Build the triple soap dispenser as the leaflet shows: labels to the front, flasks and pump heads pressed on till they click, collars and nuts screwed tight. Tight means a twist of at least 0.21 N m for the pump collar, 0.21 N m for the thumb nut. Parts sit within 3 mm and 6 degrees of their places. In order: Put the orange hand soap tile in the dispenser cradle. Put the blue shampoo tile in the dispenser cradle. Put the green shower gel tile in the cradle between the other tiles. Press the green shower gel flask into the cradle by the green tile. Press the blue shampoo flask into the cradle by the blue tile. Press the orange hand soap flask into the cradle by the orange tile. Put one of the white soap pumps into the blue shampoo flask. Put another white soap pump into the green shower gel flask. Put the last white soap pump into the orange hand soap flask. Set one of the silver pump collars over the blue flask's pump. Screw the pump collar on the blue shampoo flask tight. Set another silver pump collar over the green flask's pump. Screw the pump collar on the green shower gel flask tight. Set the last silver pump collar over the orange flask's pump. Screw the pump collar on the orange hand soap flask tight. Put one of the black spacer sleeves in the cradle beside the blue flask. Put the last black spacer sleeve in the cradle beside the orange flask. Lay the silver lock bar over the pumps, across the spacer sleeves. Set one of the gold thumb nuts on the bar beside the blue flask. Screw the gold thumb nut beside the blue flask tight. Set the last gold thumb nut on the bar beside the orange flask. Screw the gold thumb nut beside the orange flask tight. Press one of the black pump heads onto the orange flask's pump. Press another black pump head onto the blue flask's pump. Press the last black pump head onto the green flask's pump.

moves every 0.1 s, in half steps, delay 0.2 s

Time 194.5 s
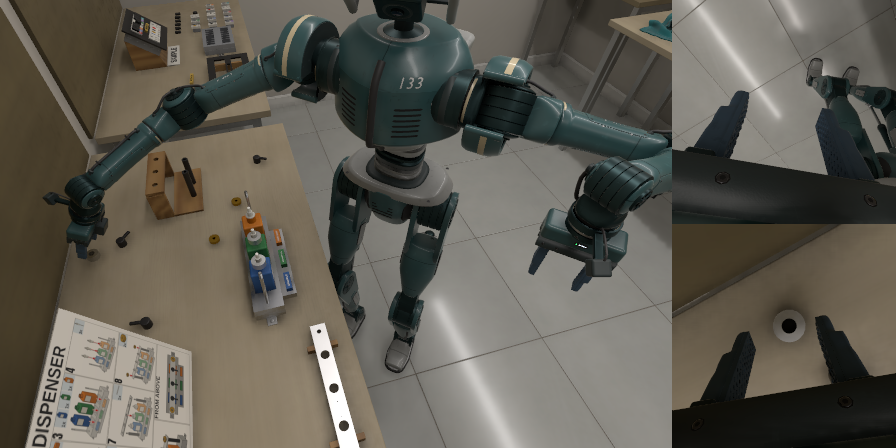C548 R330705415458591499499500600054e406634464 L592647348500600500413500549060e650616389

R496540500501500503500
R500524500
hold
hold
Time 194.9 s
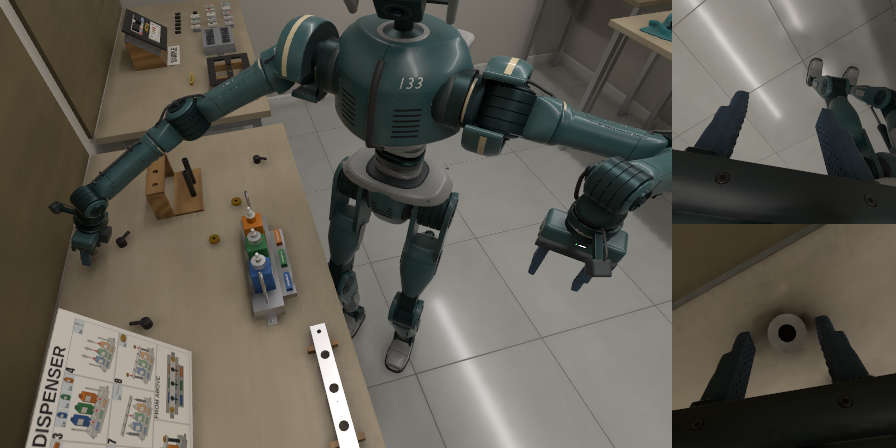C548 R329714415457590499499500600054e409638458 L592647348500600500413500549060e650616389

R500500500500500500476
hold
hold
hold
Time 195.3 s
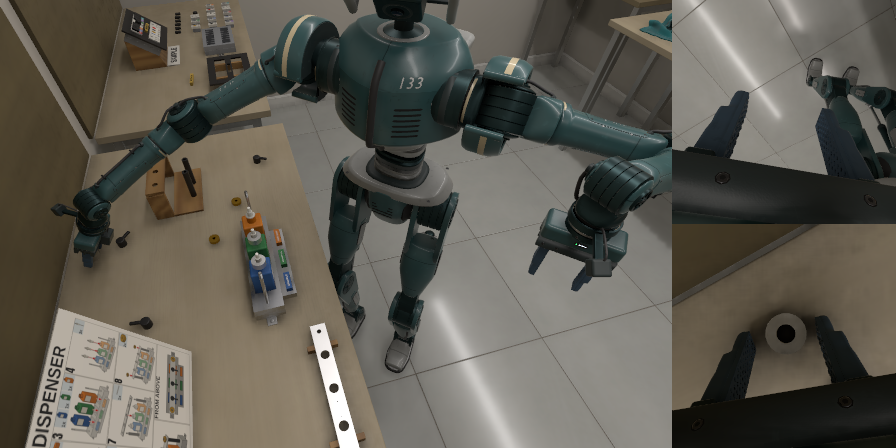C548 R329715415457590499499500600044e409638458 L592647348500600500413500549060e650616389

hold
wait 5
R499498502
hold
hold
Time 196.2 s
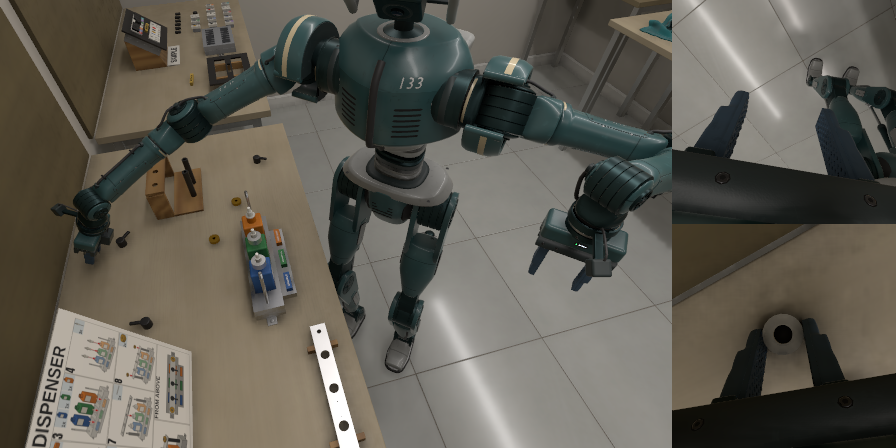C548 R329714415457590499499500600032e409638458 L592647348500600500413500549060e650616389

hold
R501482498
R509462496
R534448489500496500500
R560444483500494500500
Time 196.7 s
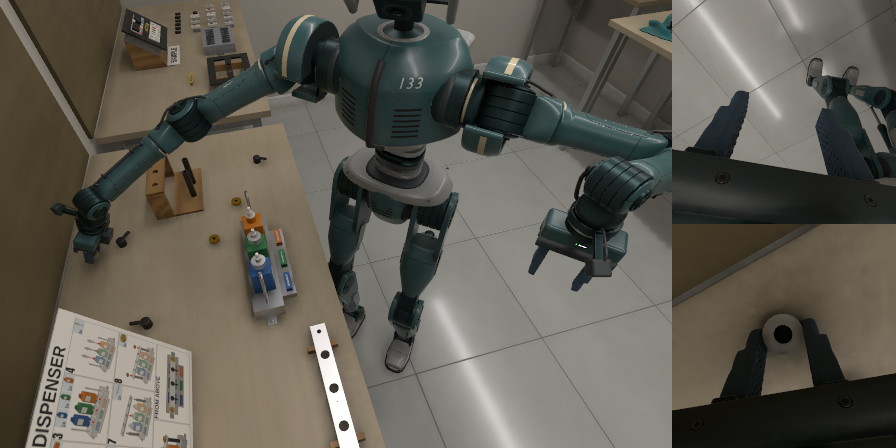C548 R329712415457590499499500600032e407636461 L592647348500600500413500549060e650616389

R584444476500490500500
R604444467500484500500
R615448464501482498500e493470544
R620450462501484498500
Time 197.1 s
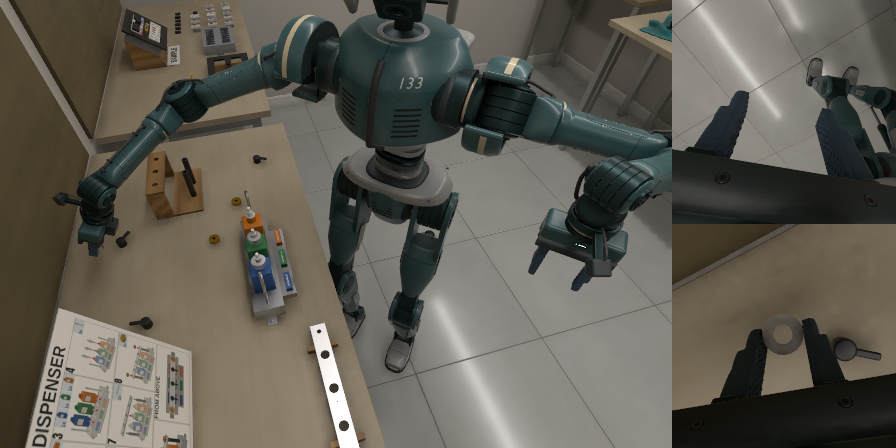C548 R344700411457590497492500600032e404630476 L592647348500600500413500549060e650616389

R620454462501484498500
R618454461498484499500
R618454461498486499500
R618454461501486498500
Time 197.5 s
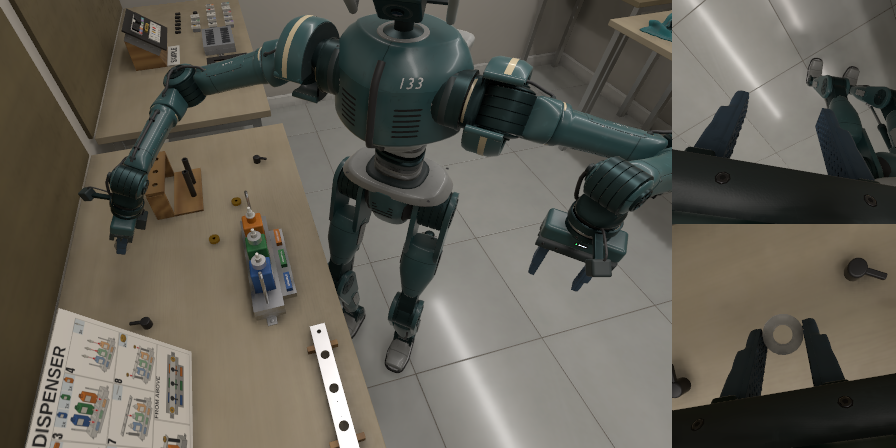C548 R369689403458590492480500598032e404626480 L592647348500600500413500549060e650616388

R619454459501484498500e498502467
R621454460500484500500e499506456
R621454460500486500500e502512444
R621454460501486498500e505512430
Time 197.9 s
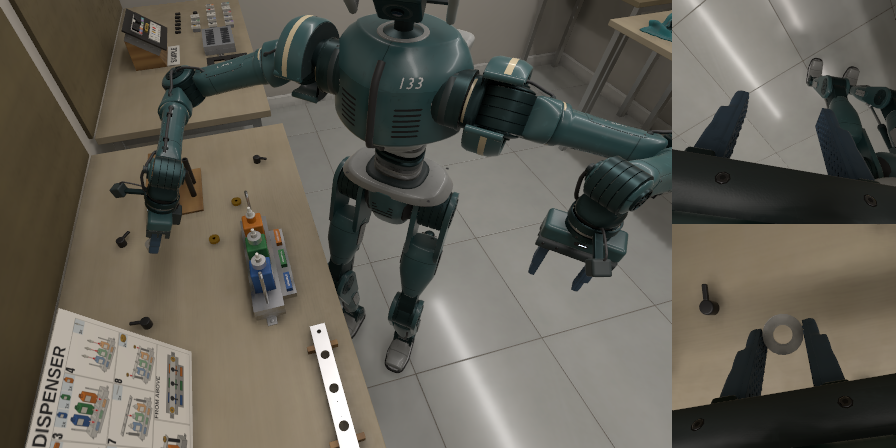C548 R395679395459590487469500595032e403627474 L592647348500600500413500549060e650616389

R621454460501484498500
R618458461500482500500
R616464462500482500500e520506408
R609472465500484500500e520482408
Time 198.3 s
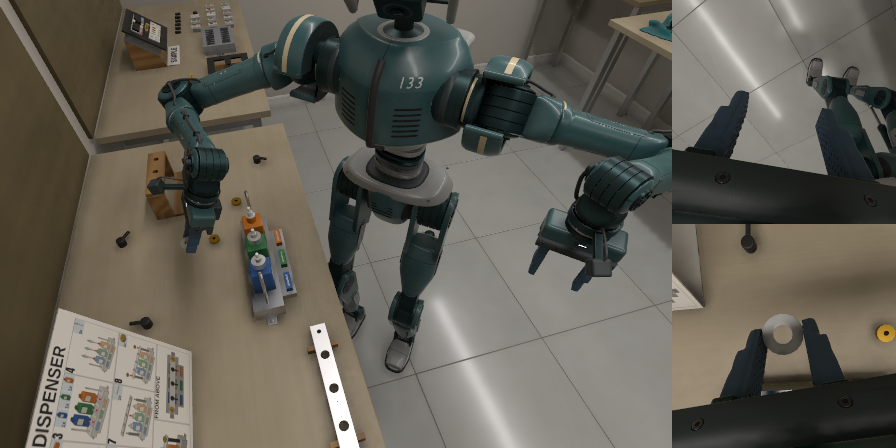C548 R421670387461591482459500591032e406630458 L592647348500600500413500549060e650616389

R584490474500490500500e515472428
R553508484500494500500e509476455
R526514491e506488478
hold
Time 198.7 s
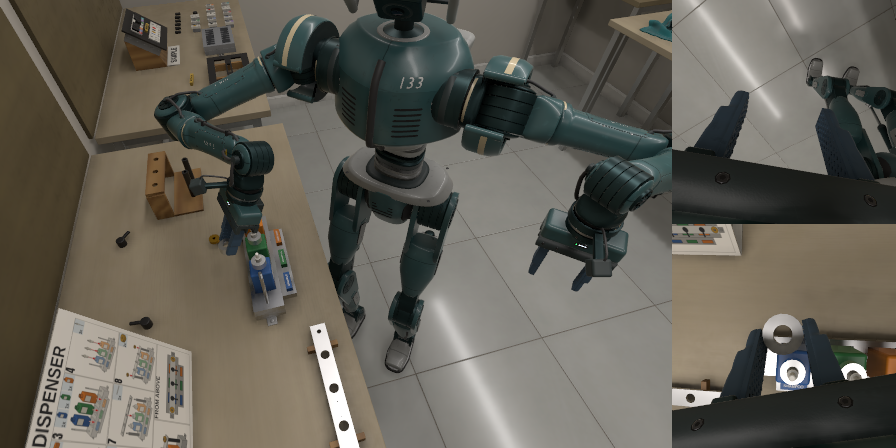C548 R442665381463590479450500587032e409626443 L592647348500600500413500549060e650616389

R500502500
hold
hold
B496500493
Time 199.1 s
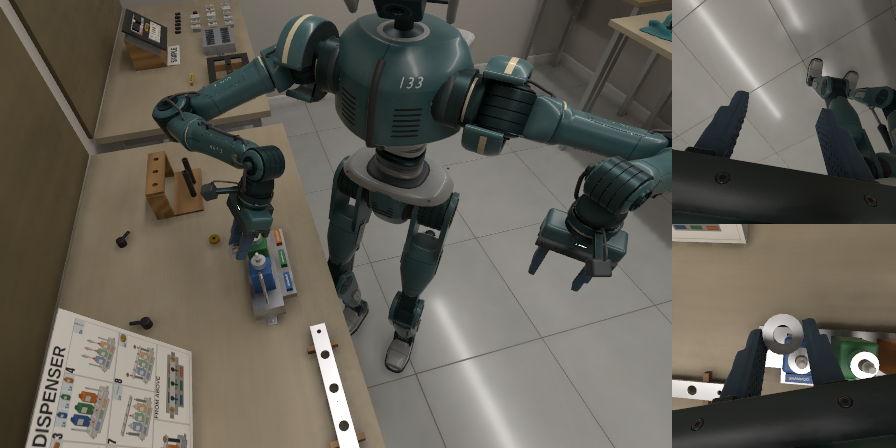C548 R444667380463591478449500586032e409626442 L592647348500600500413500549060e650616389

B487501478
B476502460
B468503446
B464503440
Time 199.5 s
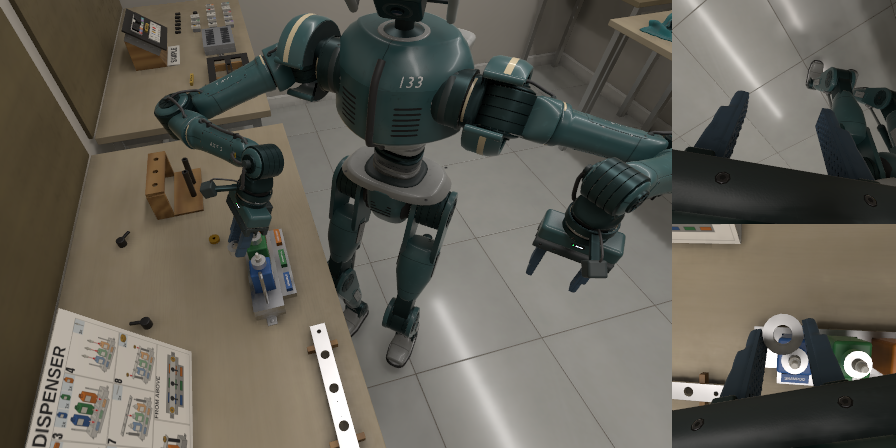C548 R443667386463591480453500588032e412626454 L589648348500600500415499552060e649616386

B465503441
R501500498 B471503450
B480502465
B491501484
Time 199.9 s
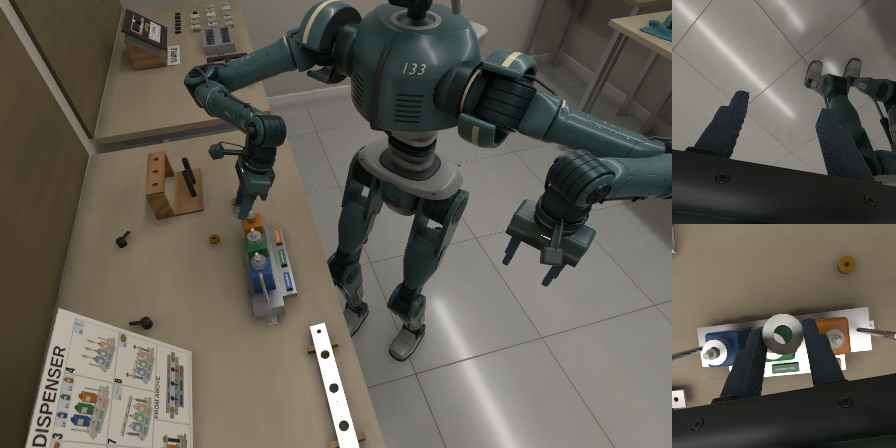C548 R441667416460591486469500595032e422626486 L579647353500600500425500566060e644616379

hold
hold
hold
hold
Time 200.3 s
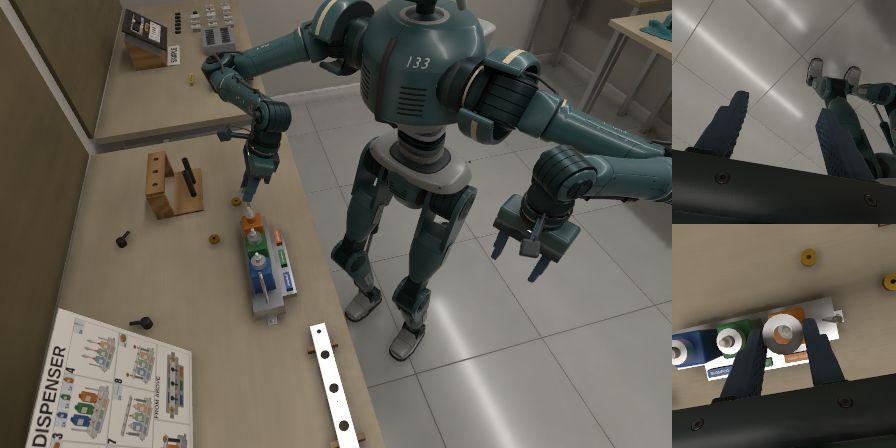C548 R442667423459591488473500596032e424626491 L576647353500600500428500570060e643616378

hold
hold
R500510500
R500520500
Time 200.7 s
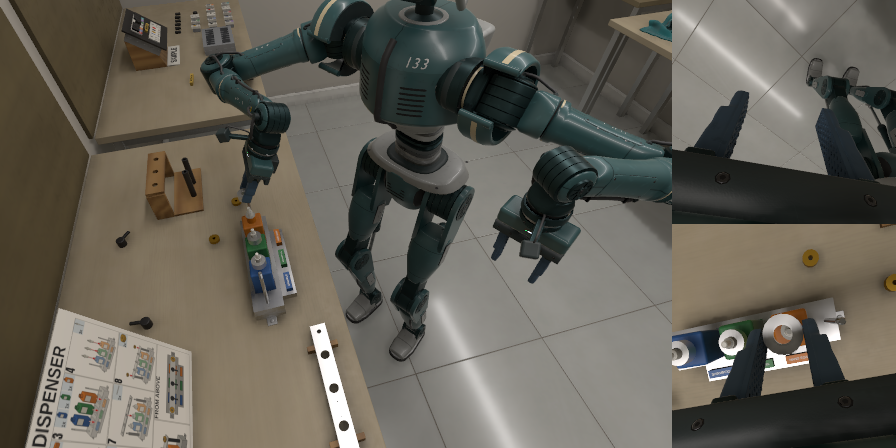C548 R442667422459591488473500596032e424626491 L576647353500600500428500569060e643616378

R500526500
R500524500
R500516500
hold
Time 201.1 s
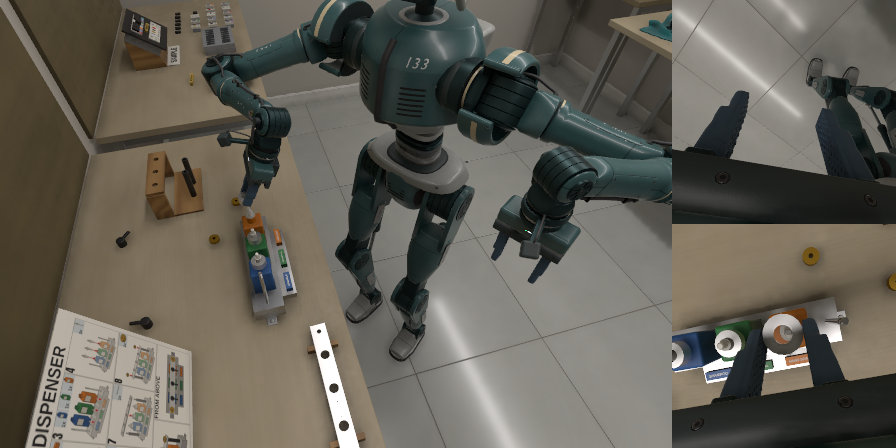C548 R442671422459591488473500596032e425628492 L576647353500600500428500569060e643616378

hold
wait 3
R499500497
hold
hold
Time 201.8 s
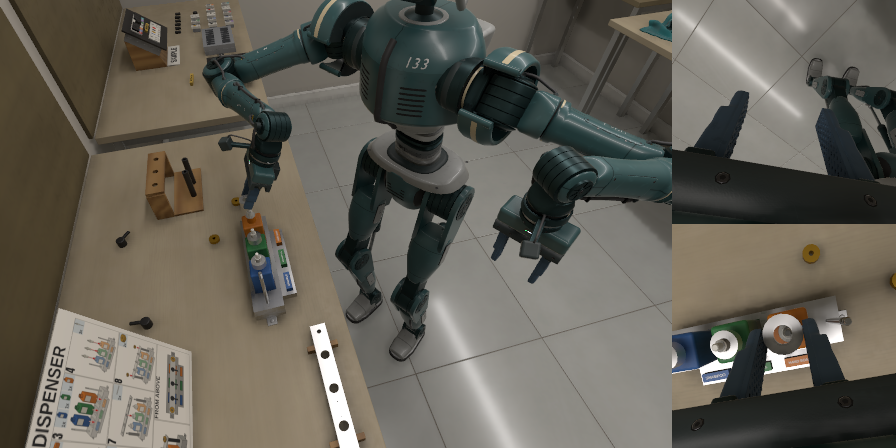C548 R442672422459591488473500596032e425628492 L576647353500600500428500569060e643616378

hold
R503514502
R503528502501500498500
R503536502
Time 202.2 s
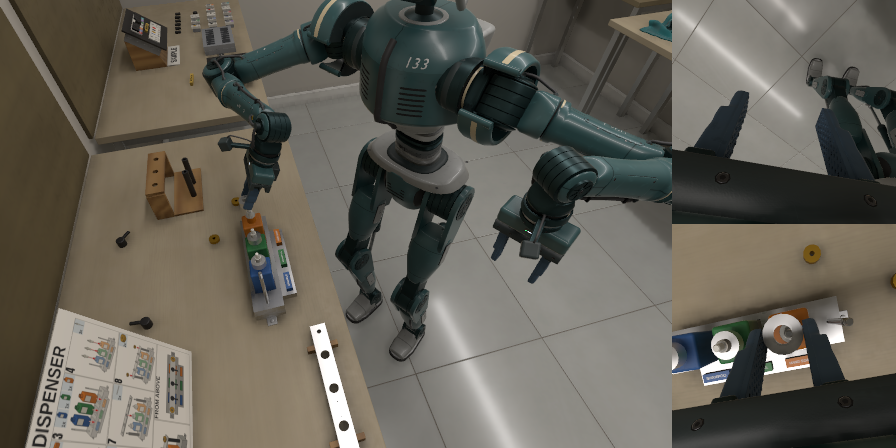C548 R442673422459591488473500596032e425629492 L576647353500600500428500569060e643616378

R502538501
R500536500
R500532500
R500518500
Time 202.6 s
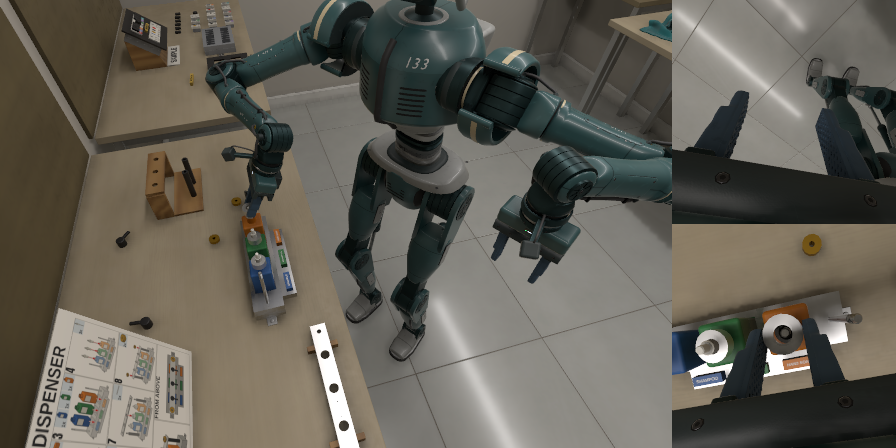C548 R442681422460591489473500596032e426632492 L576647353500600500428500569060e643616378

R502510501
hold
hold
R500506500
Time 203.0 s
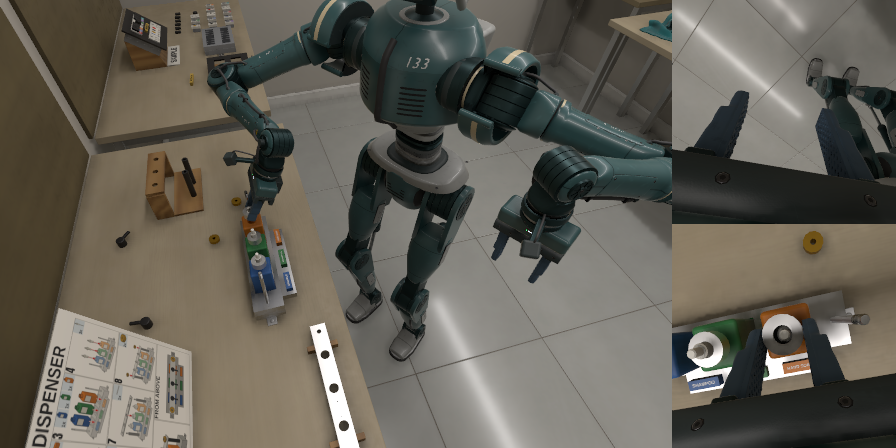C548 R442683422459591489473500596032e426633493 L576647353500600500428500569060e643616378

R500504500
hold
R501504498
R503504499
hold
R503504502
R503504504
R500506504
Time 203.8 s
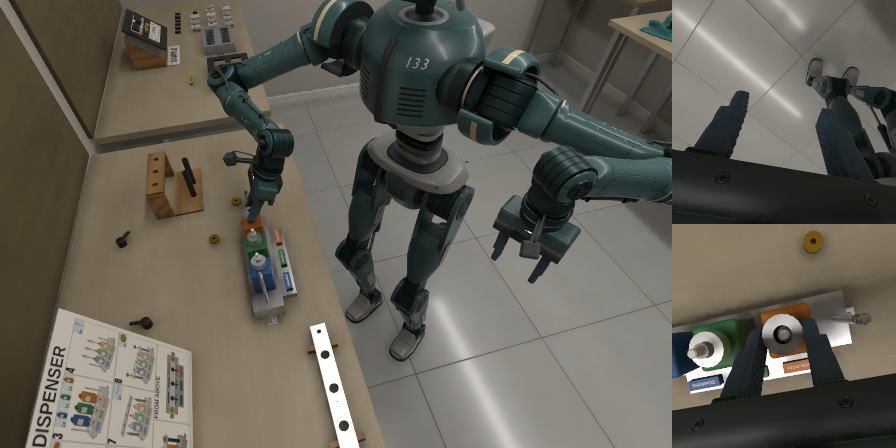C548 R442683422459591489473500596032e426633492 L576647353500600500428500569060e643616378

R498506503
hold
R499506502
R499508502
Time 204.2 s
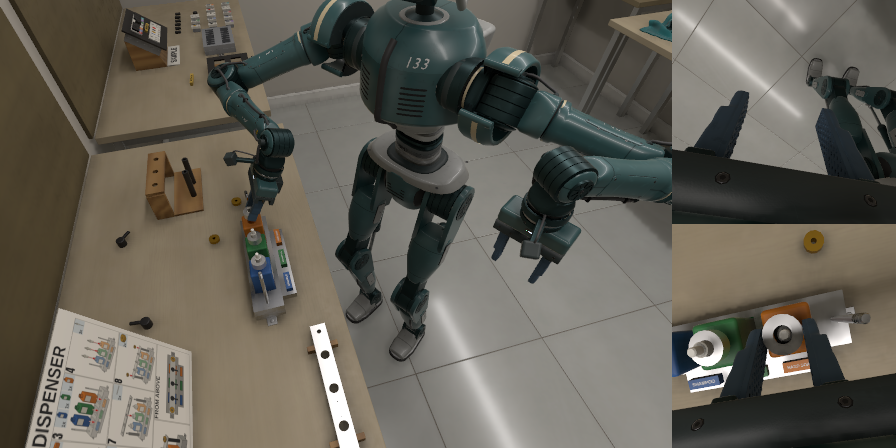C548 R442683422459591488473500596032e426633493 L576647353500600500428500569060e643616378

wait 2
R497506501
R496504500
hold
R498504499
R501504498
R503504499
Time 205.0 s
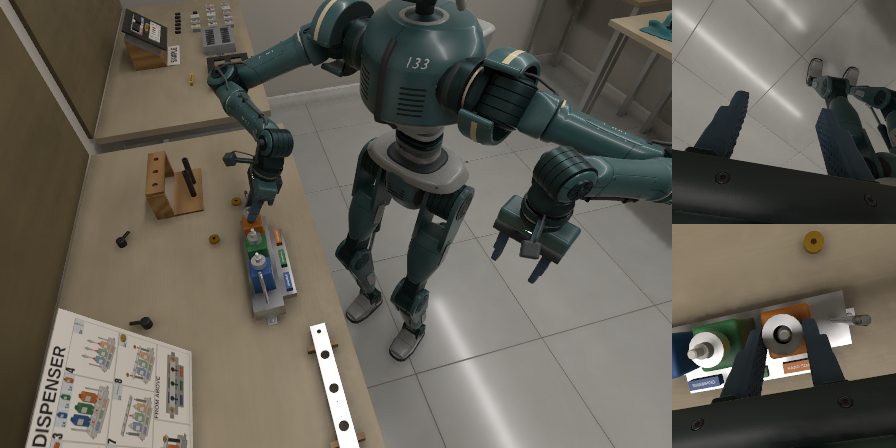C548 R442683422460591489473500596032e426633492 L576647353500600500428500569060e643616378

R504504500
hold
R505504503
R504504505
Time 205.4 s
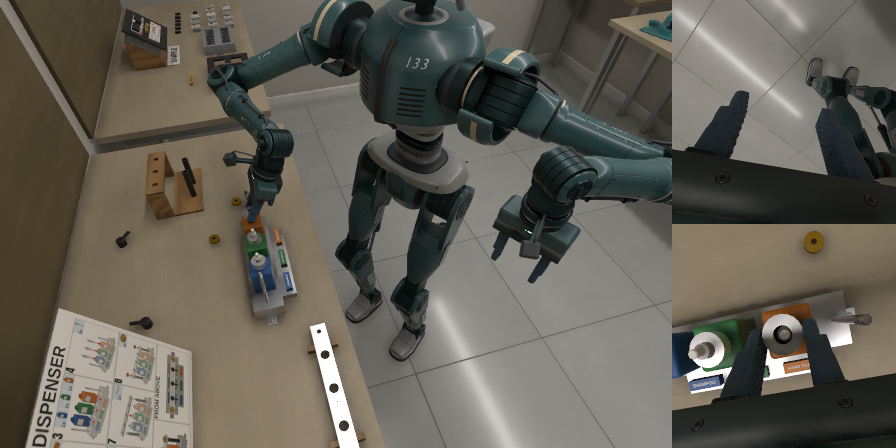C548 R442683422459591489473500596032e426633492 L576647353500600500428500569060e643616378

R502504505
R499504506
R497504505
R495504504
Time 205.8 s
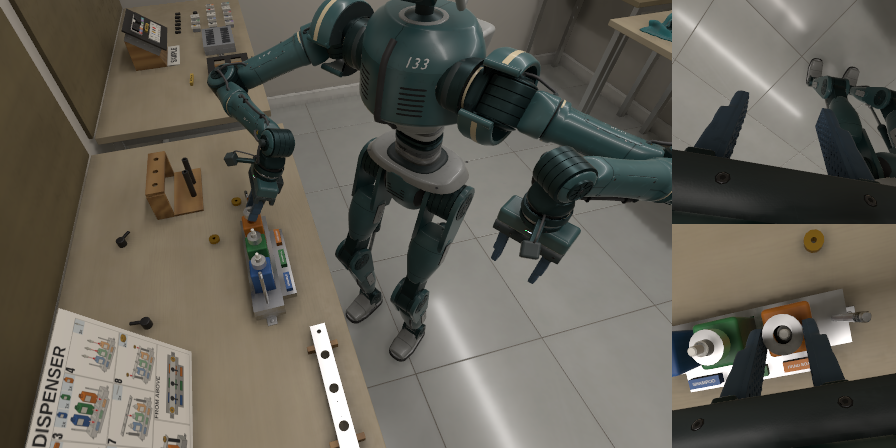C548 R443683422459591488473500596032e426633493 L576647353500600500428500569060e643616378

hold
R496504500
R498506499e498494499
R501506498
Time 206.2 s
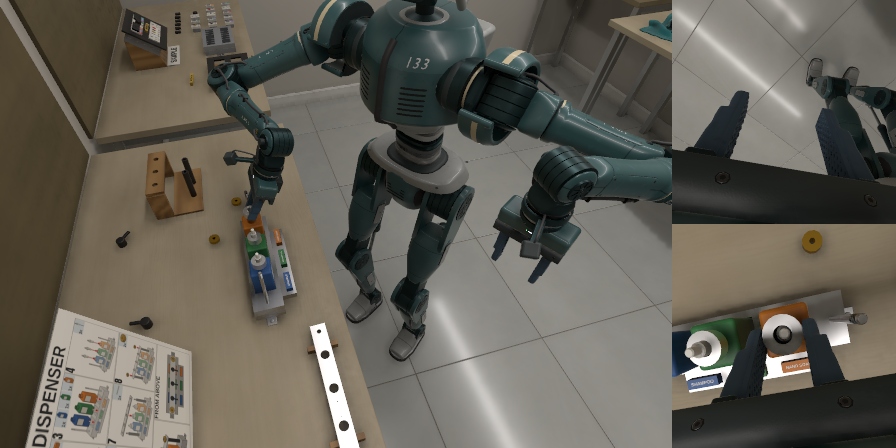C548 R442683423460591488473500596032e426633493 L576647353500600500428500569060e643616378

hold
hold
R501506498
hold
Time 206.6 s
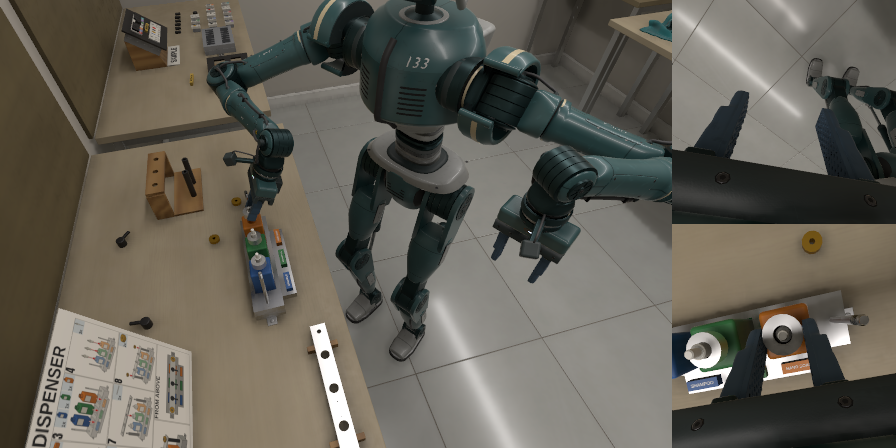C548 R442683422459591489473500596032e426632493 L576647353500600500428500569060e643616378

hold
R503488499
R503466499
R500436500
R499426502
R500460500
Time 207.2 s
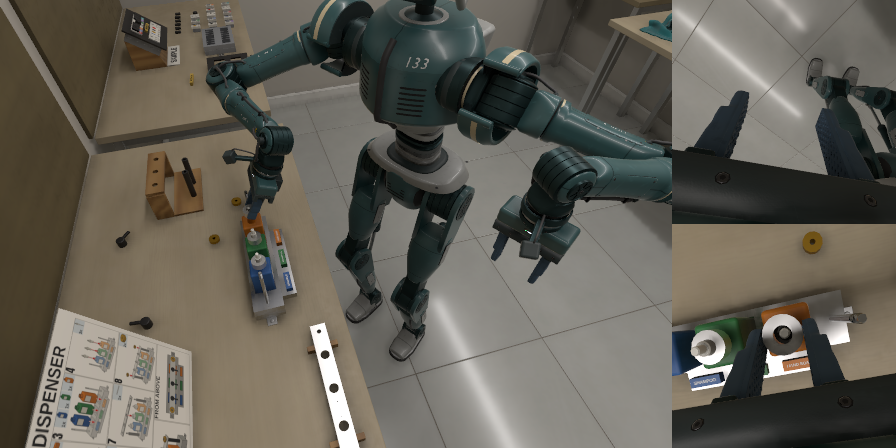C548 R442678422460591489473500596032e425630492 L576647353500600500428500569060e643616378

R500504500
R500516500
R500508500
hold
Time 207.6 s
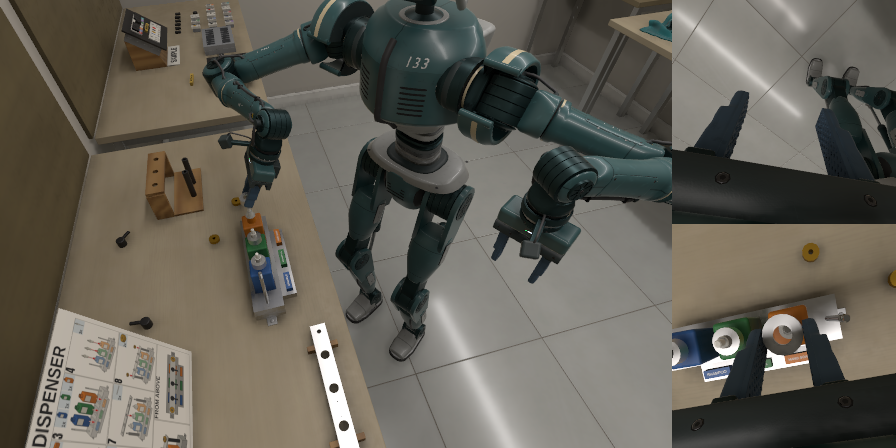C548 R442672422460591489473500596032e425629492 L576647353500600500428500569060e643616378

hold
hold
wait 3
R499516502
R499532502498500499500
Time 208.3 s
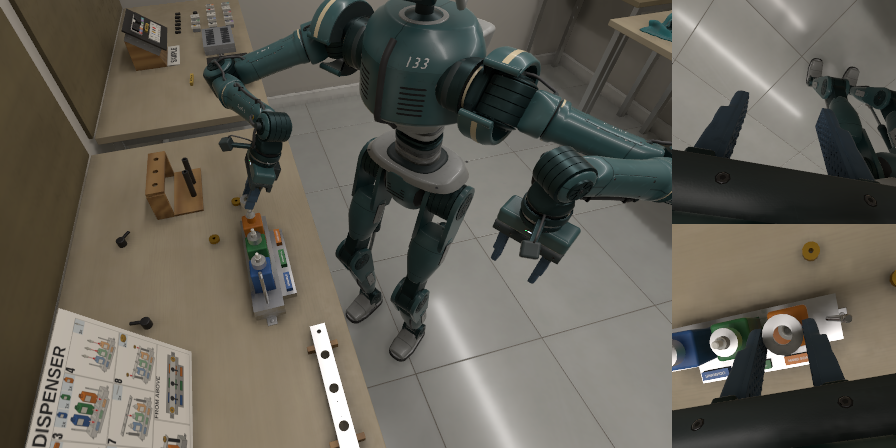C548 R442672422460591489473500596032e425629492 L576647353500600500428500569060e643616378

R499538502
R500536500e501508507
R500536500
R500532500
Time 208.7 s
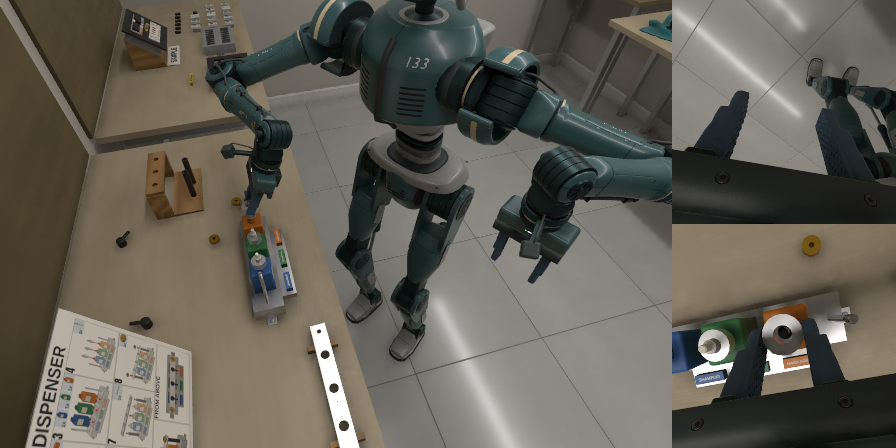C548 R442680423460591488473501596032e426631493 L576647353500600500428500569060e643616378

R500520500
hold
hold
R500502500500500500512
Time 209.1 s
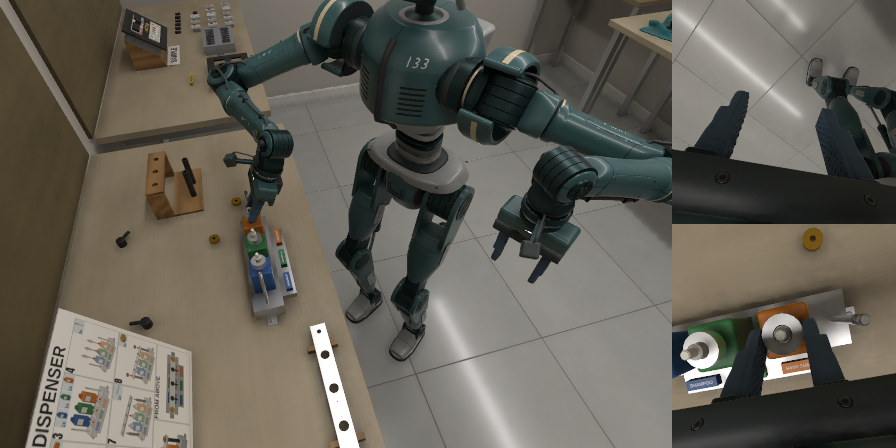C548 R442684423460591488473501596032e426633493 L576647353500600500428500569060e643616378

hold
hold
hold
R500500500502500492500
R500502500506500478500
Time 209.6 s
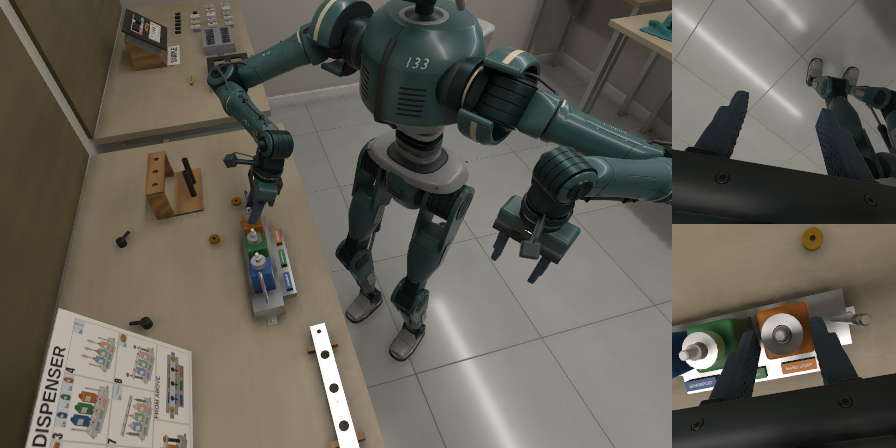C548 R442684423460591488473501596044e426633493 L576647353500600500428500569060e643616378

R500502500510500466500
R500502500511498460500
R501500498512498459500
R501498498512500463500
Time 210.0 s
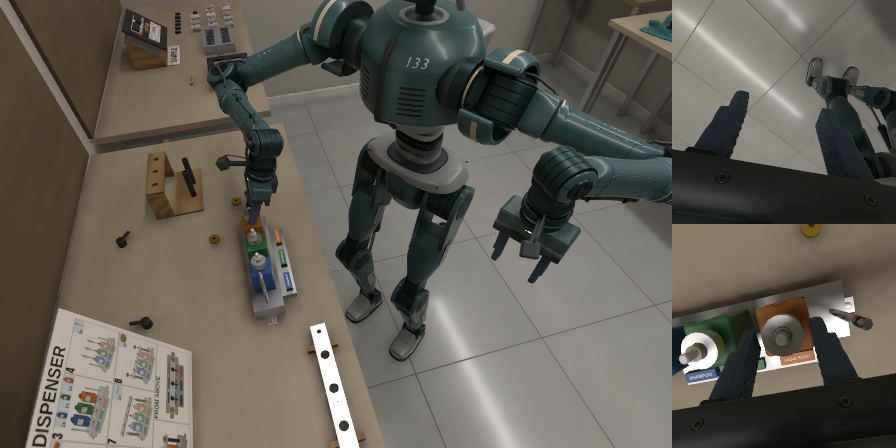C548 R442685423477597493473501596044e426632495 L576647353500600500428500569060e643616378

R501498498508500474500
R500500500502500488500
hold
hold
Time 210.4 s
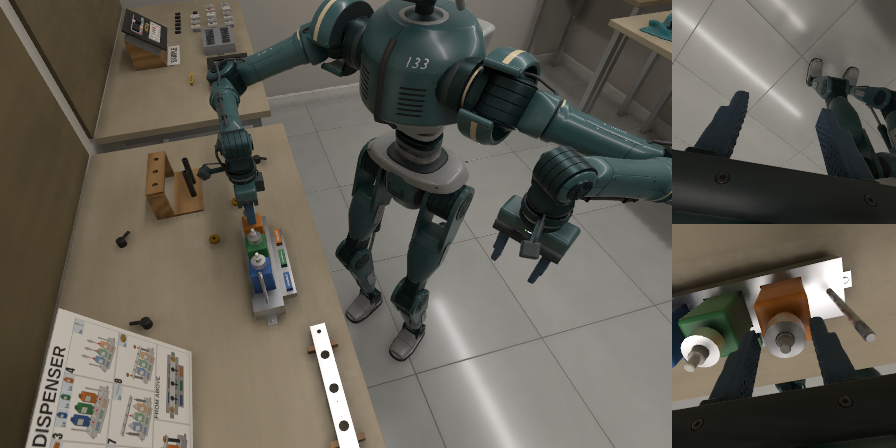C548 R442684422500600500473500596044e426632495 L576647353500600500428500569060e643616378

hold
R500500500500474500500
R500500500500444500500
R500498500500416500500e494482499
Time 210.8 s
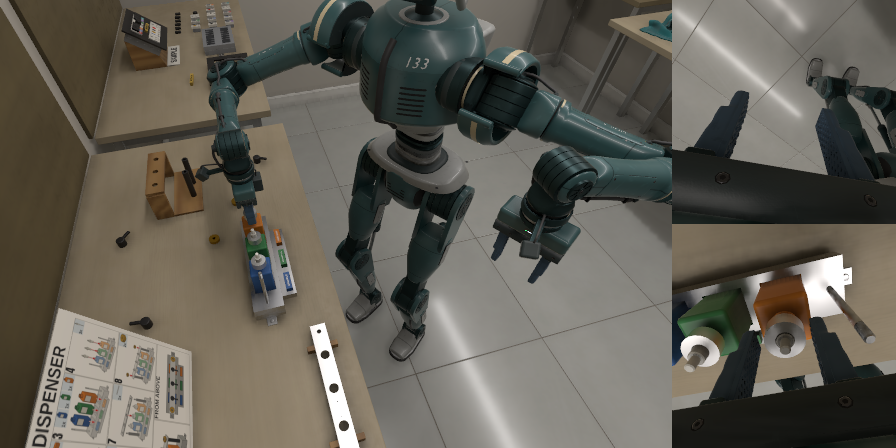C548 R442685422501600499466501594044e426632495 L576647353500600500428500569060e643616378

R500500500500400500500
R500500500500392500500
R500500500500392500500
R500500500500392500500
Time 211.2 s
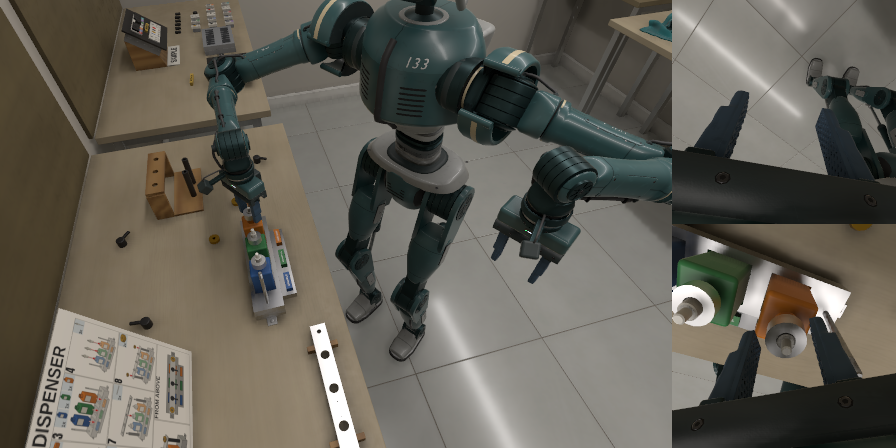C548 R442684422500600499414501551044e425629495 L576647353500600500428500569060e643616378

R500500500500390500500
R500500500501390498500e496484500
R500500500501390498500
R500500500500390500500
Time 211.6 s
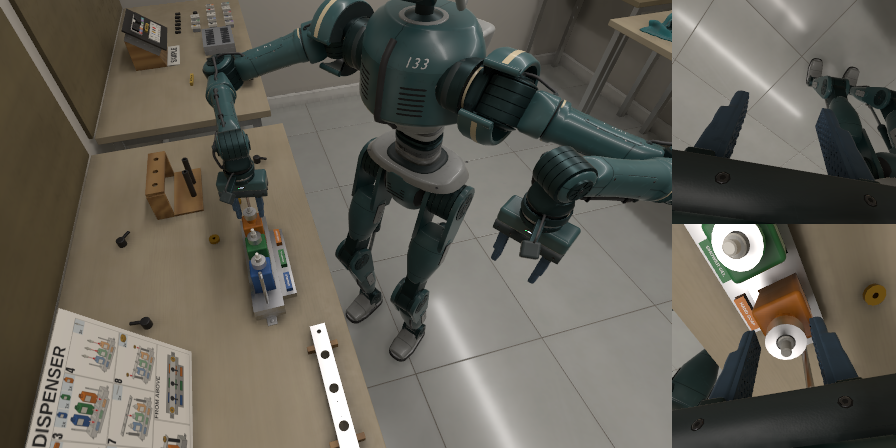C548 R442684422501600499404500473044e424627495 L576647353500600500428500569060e643616378

R500500500500390500500
R500500500500390500500
R500500500500392500500e497484498
R500500500501392498500
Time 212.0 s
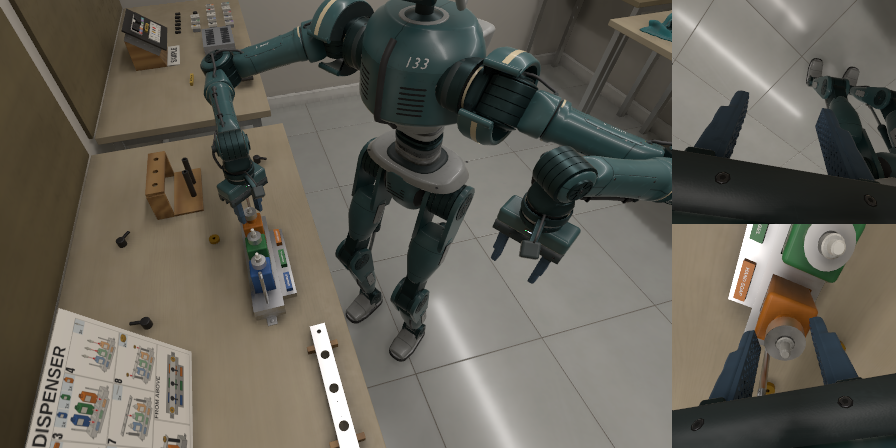C548 R442684422500600500453500412044e424625495 L576647353500600500428500569060e643616378

R499498502501390498500
R500500500501390498500
R500500500498396499500
R500500500498414499500
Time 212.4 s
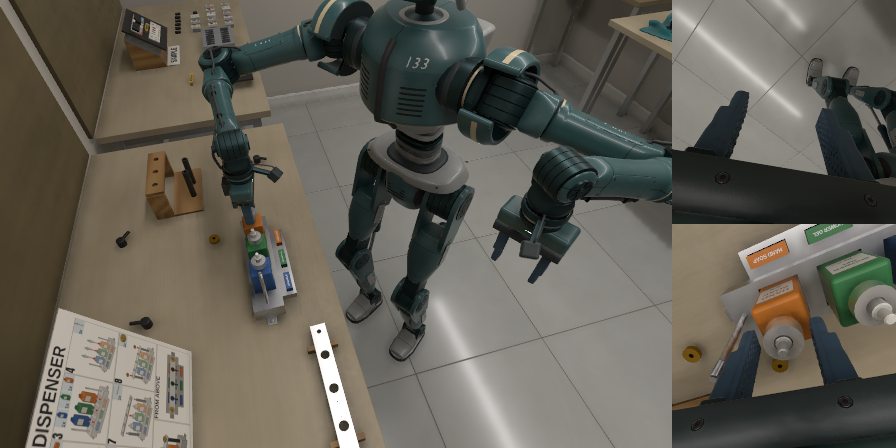C548 R442684423501600500532500405044e423622494 L576647353500600500428500569060e643616378

R499500502500436500500
R500500500500466500500
hold
R500500500500498500500
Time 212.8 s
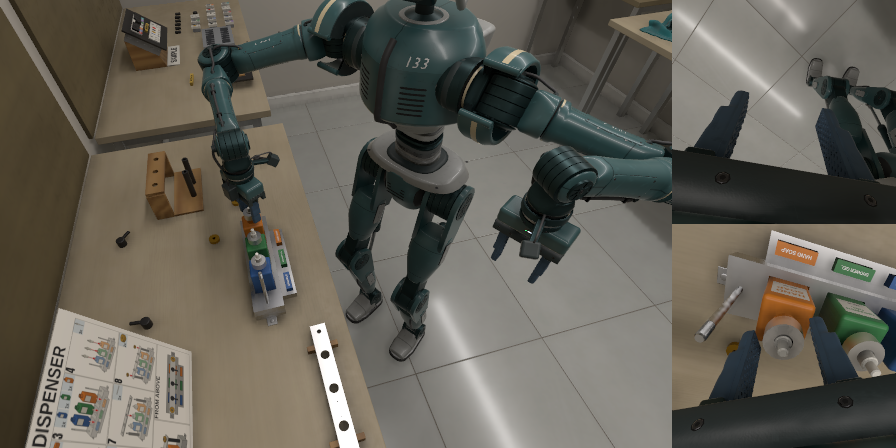C548 R442684423500600500572500431044e423621494 L576647353500600500428500569060e643616378

hold
hold
hold
R497500501500500500486
hold
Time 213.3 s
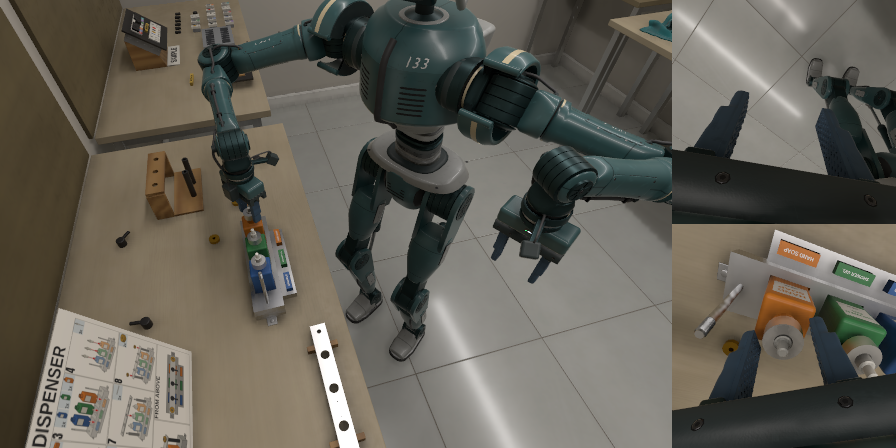C548 R442684423500600500573500431044e423621494 L576647353500600500428500569060e643616378

hold
hold
R500500500500506500500
R500500500500526500500e499498502
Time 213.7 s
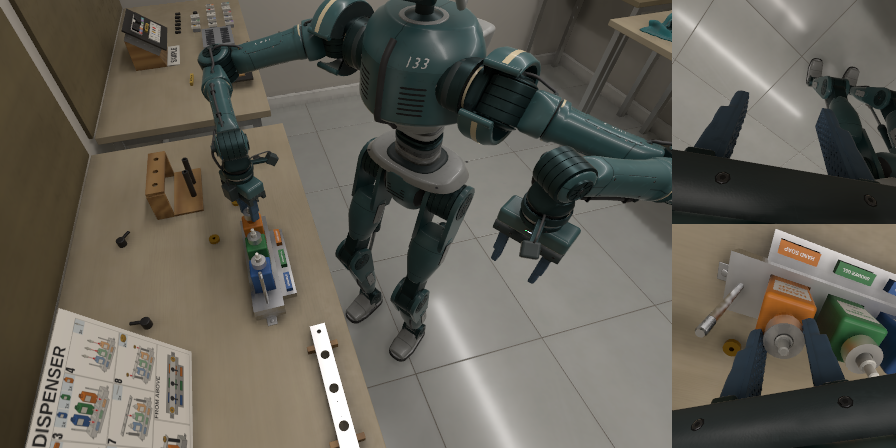C548 R442684423500600500573500431032e423621494 L576647353500600500428500569060e643616378

R500500500499550502500
R500500500499576502500
R500500500500594500500
R500500500500600500500e500504504
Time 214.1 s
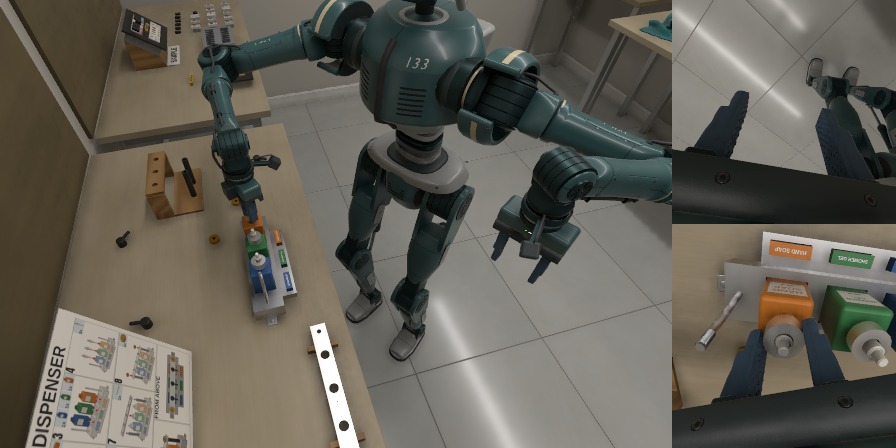C548 R442684423500600499545500411032e423622495 L576647353500600500428500569060e643616378

R500500500500600500500
R500500500500602500500
R500500500500602500500
R500500500499602502500
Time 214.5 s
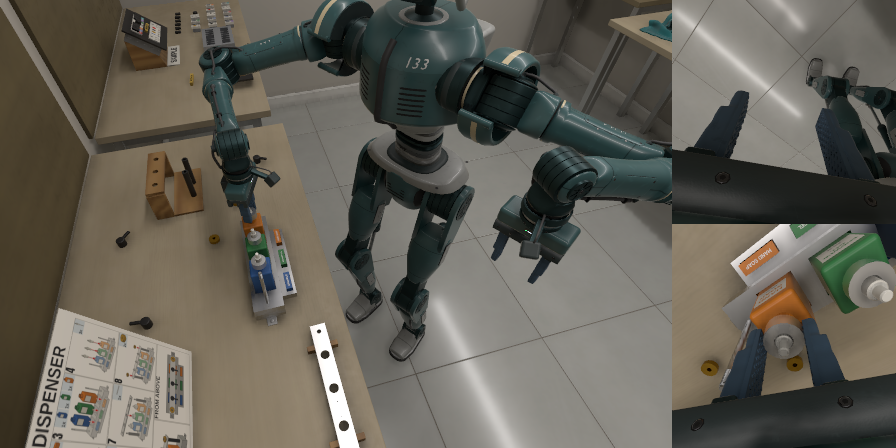C548 R442684423501600500472500404032e423624495 L576647353500600500428500569060e643616378

R500500500499600502500e502506501
R500500500500602500500
R500500500500602500500
R500500500500602500500
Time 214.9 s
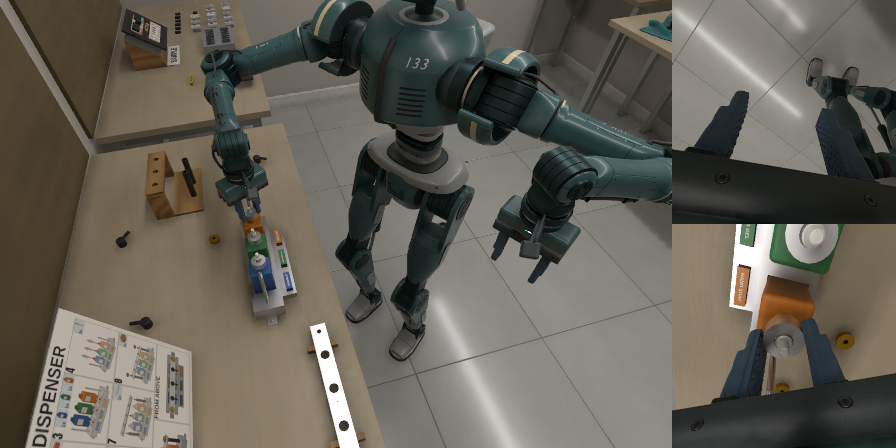C548 R442685423500600499414500449032e424626495 L576647353500600500428500569060e643616378

R500500500500602500500
R500500500500602500500e502506501
R500500500500600500500
R500500500499602502500
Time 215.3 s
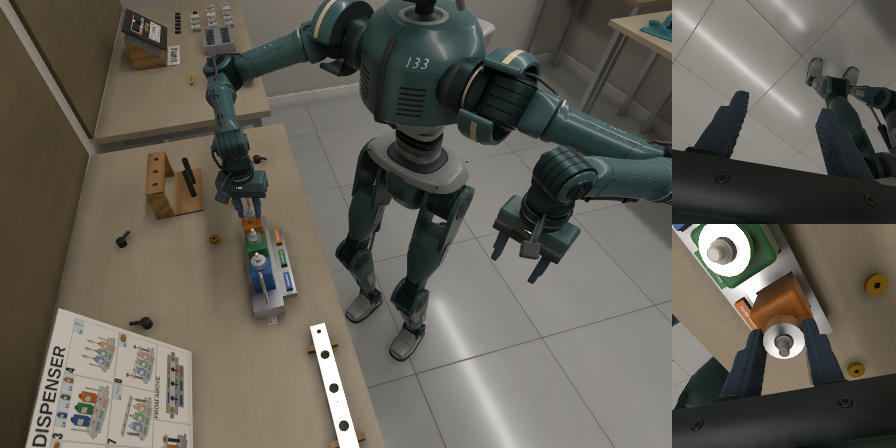C548 R442685423500600499402501522032e424628495 L576647353500600500428500569060e643616378

R500500500499602502500
R500500500500602500500
R500500500500602500500e503508499
R500500500500602500500
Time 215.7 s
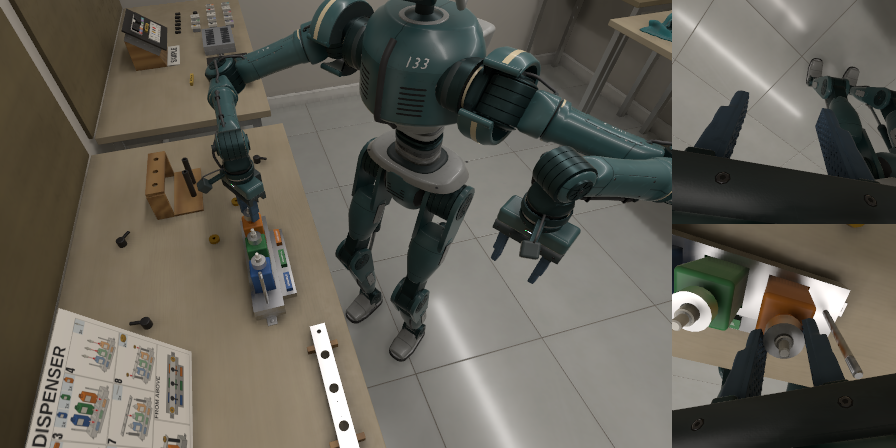C548 R442685423500600499444501583032e425631496 L576647353500600500428500569060e643616378

R500500500500602500500
R500500500500602500500
R500500500500602500500
R500500500500602500500e503510499
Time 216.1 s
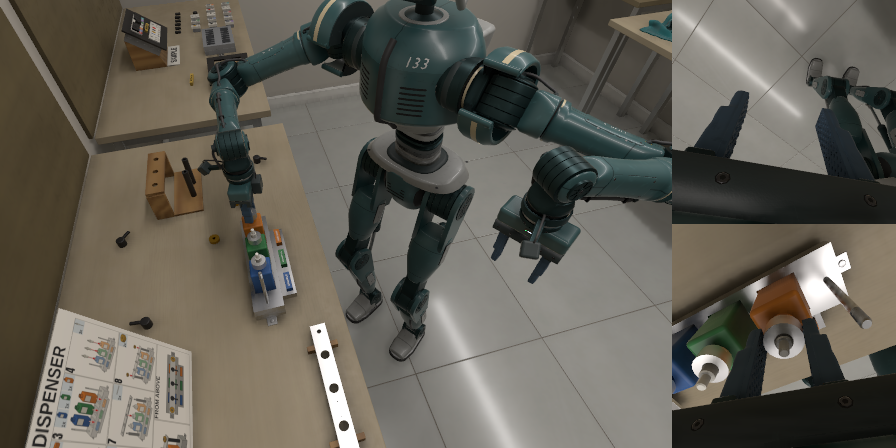C548 R442685423500600499516501599032e426634496 L576647353500600500428500569060e643616378

R500500500500598500500
R500500500500582500500
R502500501500558500500
R502500501500532500500
